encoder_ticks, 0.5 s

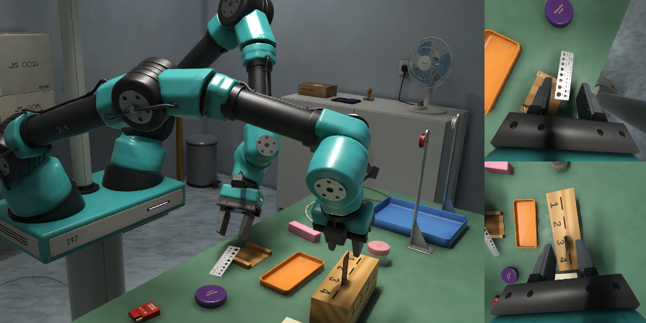R joints -14 67 43 11 73 94, 804 -11 158, -7 49 -87, 99 14 0, 35. L joints -12 42 117 61 17 56, 504 31 68, 16 -59 -79, -97 -25 0, 44. Camera 1127 -753 560, -58 76 -31, 79 61 2
1886,2808,2532,2170,2874,3113,35,1916,2528,3378,2740,2238,2689,44

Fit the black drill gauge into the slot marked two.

1889,2839,2558,2174,2816,3103,16,1916,2528,3378,2741,2238,2688,44
